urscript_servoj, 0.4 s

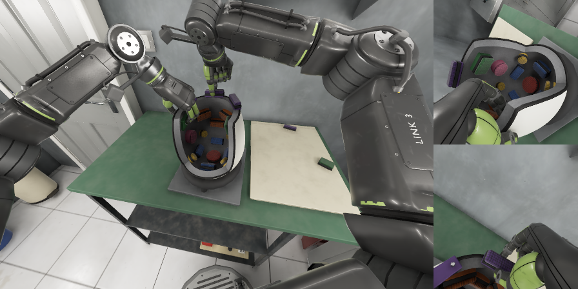R joints 120 23 -96 82 75 -95 82, 580 -132 298, 7 -5 -100, 88 -47 8, 7, tips 17 31 124, 18 62 126, 7 45 62, -10 43 56, -22 42 51. L joints 97 18 -69 76 104 -83 -64, 525 -14 243, 42 -2 -91, 44 88 18, 26, tips 12 -21 124, 20 -62 124, 5 -62 124, -10 -43 56, -22 -42 51. Torso joints 429. Base. Camera 107 -21 499, 71 -18 -68, -24 -97 0
servoj([2.0947, 0.4071, -1.6829, 1.4337, 1.3006, -1.6662, 1.4241]) # right
rq_move(236) # right
set_thumb([0.017, 0.031, 0.124]) # right
set_index([0.018, 0.062, 0.126]) # right
set_middle([0.007, 0.045, 0.062]) # right
set_ring([-0.010, 0.043, 0.056]) # right
set_little([-0.022, 0.042, 0.051]) # right
servoj([1.6984, 0.3079, -1.2101, 1.3275, 1.8105, -1.4404, -1.1208]) # left
rq_move(185) # left
set_thumb([0.012, -0.021, 0.124]) # left
set_index([0.020, -0.062, 0.124]) # left
set_middle([0.005, -0.062, 0.124]) # left
set_ring([-0.010, -0.043, 0.056]) # left
set_little([-0.022, -0.042, 0.051]) # left
set_torso([0.429])
set_base([0.000, 0.000, 0.0000])

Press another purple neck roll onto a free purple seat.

servoj([2.0938, 0.4067, -1.6814, 1.4295, 1.3010, -1.6653, 1.4189]) # right
rq_move(222) # right
set_thumb([0.016, 0.027, 0.124]) # right
set_index([0.018, 0.067, 0.126]) # right
set_ring([-0.011, 0.042, 0.056]) # right
set_little([-0.022, 0.041, 0.051]) # right
servoj([1.6970, 0.3074, -1.2132, 1.3325, 1.8097, -1.4419, -1.1212]) # left
rq_move(224) # left
set_thumb([0.019, -0.075, 0.096]) # left
set_index([0.019, -0.039, 0.113]) # left
set_middle([0.005, -0.038, 0.110]) # left
set_ring([-0.010, -0.042, 0.056]) # left
set_little([-0.021, -0.041, 0.051]) # left
